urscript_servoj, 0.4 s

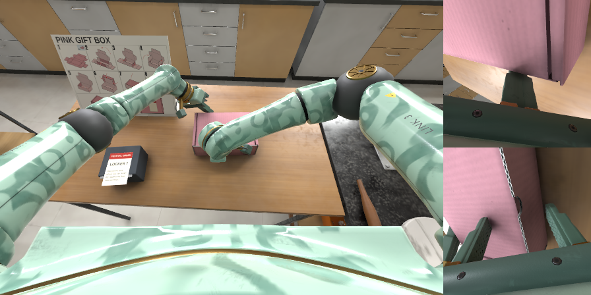R joints 82 6 -117 98 67 -85 45, 435 11 866, 47 1 -88, -88 -1 -47, 73. L joints 63 11 -67 41 112 -70 11, 593 47 862, 7 -60 -80, 40 75 -53, 0. Torso joints 383. Base. Head 0 60. Camera 116 0 1403, 50 0 -87, 0 -100 0
servoj([1.4339, 0.1018, -2.0448, 1.7176, 1.1679, -1.4900, 0.7881]) # right
rq_move(86) # right
servoj([1.1047, 0.1974, -1.1674, 0.7191, 1.9622, -1.2186, 0.1843]) # left
rq_move(255) # left
set_torso([0.383])
set_base([0.000, 0.000, 0.0000])
set_head([-0.0009, 1.0518])

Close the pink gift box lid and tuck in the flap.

servoj([1.4653, 0.1109, -2.0269, 1.7482, 1.2169, -1.5080, 0.7835]) # right
rq_move(88) # right
servoj([1.1234, 0.1966, -1.1560, 0.6967, 1.9784, -1.2467, 0.1787]) # left
set_base([0.000, 0.000, 0.0005])
set_head([-0.0028, 1.0513])
